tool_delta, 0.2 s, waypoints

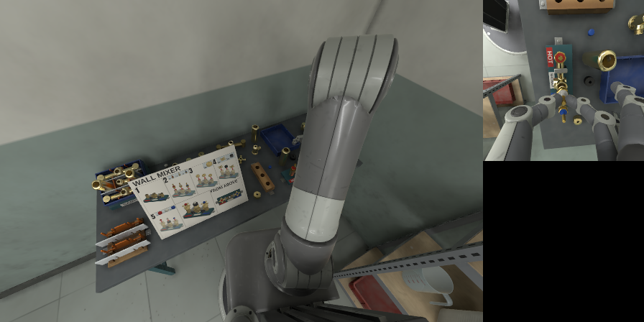R 330 664 530, -2 100 6, -34 -6 94, 3, tips 0 -14 175, 30 94 176, 0 12 177, -30 98 175. Camera 819, 0 80 59, 100 0 0

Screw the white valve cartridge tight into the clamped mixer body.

R500499504500500499497t500516493i500500500m500475488r500500500
